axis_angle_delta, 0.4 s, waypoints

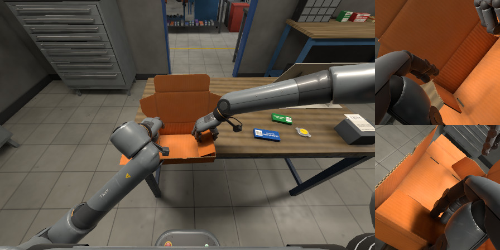R 506 -77 869, 2 -7 -100, 0 100 -7, 48, tips 17 5 124, 25 68 124, 6 70 124, -14 65 121. L 464 127 931, 17 12 -98, -97 20 -15, 96, tips 17 13 122, 29 -106 124, 6 -107 125, -13 -40 67. Base. Head 0 49. Camera 127 0 1392, 66 0 -75, 0 -100 0

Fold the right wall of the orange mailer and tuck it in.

right position: 0.0 -0.1 -0.7; rotation: -1.00 0.09 0.03 0.8; gripper: 3.3; thumb: 0.1 1.0 0.0; index: 0.0 -0.2 0.0; middle: 0.0 -0.1 0.1; ring: 0.0 0.0 0.0
left position: -1.2 0.4 -0.1; rotation: -0.34 0.13 0.93 15.4; thumb: 0.0 0.0 0.0; index: 0.0 0.0 0.0; middle: 0.0 0.0 0.0; ring: 0.0 0.0 -0.1
head: 0.6 0.0
